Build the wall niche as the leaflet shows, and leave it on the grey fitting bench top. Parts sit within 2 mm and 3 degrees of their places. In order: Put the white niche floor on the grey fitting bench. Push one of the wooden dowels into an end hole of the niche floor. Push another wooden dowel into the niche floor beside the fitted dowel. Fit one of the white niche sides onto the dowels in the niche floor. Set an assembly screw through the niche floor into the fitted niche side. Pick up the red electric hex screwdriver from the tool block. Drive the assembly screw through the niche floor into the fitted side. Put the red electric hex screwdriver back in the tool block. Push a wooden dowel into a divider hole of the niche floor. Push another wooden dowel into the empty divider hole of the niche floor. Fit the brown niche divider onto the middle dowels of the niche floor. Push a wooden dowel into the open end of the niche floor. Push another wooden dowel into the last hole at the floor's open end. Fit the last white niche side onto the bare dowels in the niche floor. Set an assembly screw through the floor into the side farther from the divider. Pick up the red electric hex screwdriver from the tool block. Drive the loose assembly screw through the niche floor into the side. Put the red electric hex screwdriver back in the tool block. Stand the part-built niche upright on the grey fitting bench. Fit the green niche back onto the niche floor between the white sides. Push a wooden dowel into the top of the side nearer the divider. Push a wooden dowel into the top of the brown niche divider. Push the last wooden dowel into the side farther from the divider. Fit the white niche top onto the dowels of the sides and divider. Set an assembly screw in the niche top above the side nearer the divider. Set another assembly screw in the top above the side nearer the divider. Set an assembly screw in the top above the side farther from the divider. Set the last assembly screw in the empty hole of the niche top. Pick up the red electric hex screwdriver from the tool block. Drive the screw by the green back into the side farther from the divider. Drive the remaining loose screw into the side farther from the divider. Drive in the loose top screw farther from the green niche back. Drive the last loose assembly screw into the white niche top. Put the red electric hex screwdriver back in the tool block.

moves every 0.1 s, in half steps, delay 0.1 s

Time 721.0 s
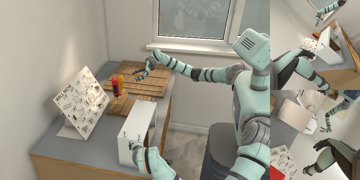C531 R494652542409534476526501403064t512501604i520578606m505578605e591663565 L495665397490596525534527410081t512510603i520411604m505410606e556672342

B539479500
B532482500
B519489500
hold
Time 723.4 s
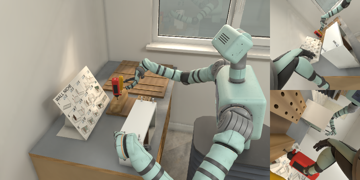C531 R479675556409534475526500403064t512501604i520578606m505578605e580674574 L479665412491597524534526410081t512510603i520411604m505410606e542672355

hold
hold
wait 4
R485504494
R466512489500502500500
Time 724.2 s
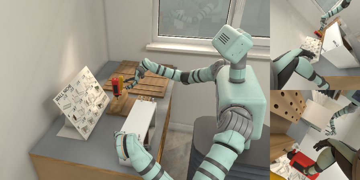C531 R478675556409534476526500403064t512501604i520578606m505578605e580674574 L479665412491597524534526410081t512510603i520411604m505410606e542672355

R454516486
R452516485
R456514488
R461512490
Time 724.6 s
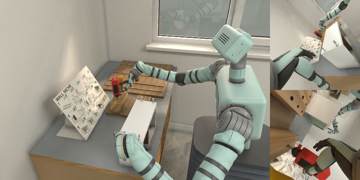C531 R468680553409534476526500403064t512501604i520578606m505578605e571672568 L479665412491597524534526410081t512510603i520411604m505410606e542672355

R463512490
R465512491
R470510490
R477506492
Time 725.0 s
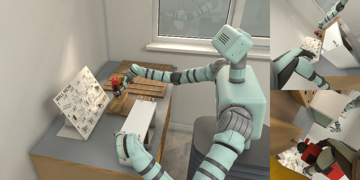C531 R459683551409534476526500403064t512501604i520578606m505578605e561668562 L479665411491597524534526410081t512510603i520411604m505410606e542672355

R488502497
hold
hold
hold
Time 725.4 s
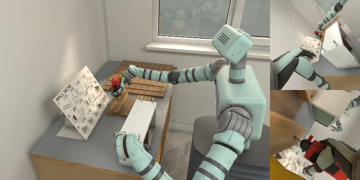C531 R456684550409534476525500403064t512501604i520578606m505578605e557665559 L479665411491597524534526410081t512510603i520411604m505410606e542672355

hold
hold
Rt502513500i497488500m498488500
Rt503526500i498480500m498483501
Rt504535498i499477498m498479497
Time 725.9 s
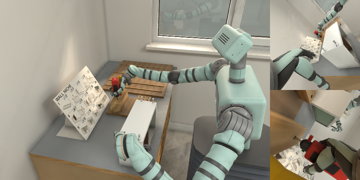C531 R456684550409534476525500403053t513507605i519572606m504572605e557665559 L479665411491597524534526410081t512510603i520411604m505410606e542672355

Rt504536493i500476494m500478492
Rt505539487i499477492m501478490
Ri498478491m501481488
Rt504537488i497479490m501483486
